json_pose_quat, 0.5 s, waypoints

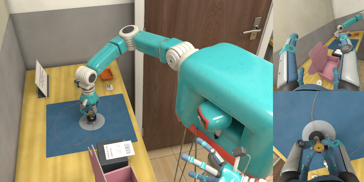R 320 -534 58, -1 0 -100, -2 -100 0, 22, tips 0 -17 123, 19 0 123, 0 18 123, -16 0 123. L 370 117 382, 38 -92 -7, -83 -38 42, 126, tips 0 73 123, 73 0 123, 0 -73 123, -73 0 123. Base. Camera 752 407 996, -46 -63 -62, -80 59 0
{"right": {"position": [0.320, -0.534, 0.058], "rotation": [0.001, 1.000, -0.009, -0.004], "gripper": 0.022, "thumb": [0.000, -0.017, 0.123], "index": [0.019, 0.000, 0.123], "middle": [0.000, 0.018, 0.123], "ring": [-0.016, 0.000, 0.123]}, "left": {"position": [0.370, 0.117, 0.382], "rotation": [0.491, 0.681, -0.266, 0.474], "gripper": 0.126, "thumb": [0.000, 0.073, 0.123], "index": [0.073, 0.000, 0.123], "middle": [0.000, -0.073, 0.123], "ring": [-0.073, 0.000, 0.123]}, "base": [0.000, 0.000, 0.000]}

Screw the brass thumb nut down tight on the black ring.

{"right": {"position": [0.321, -0.535, 0.059], "rotation": [0.004, 0.846, -0.534, 0.001], "gripper": 0.007, "thumb": [0.000, -0.002, 0.115], "index": [-0.001, -0.001, 0.113], "middle": [0.000, 0.000, 0.113], "ring": [0.002, 0.000, 0.113]}}
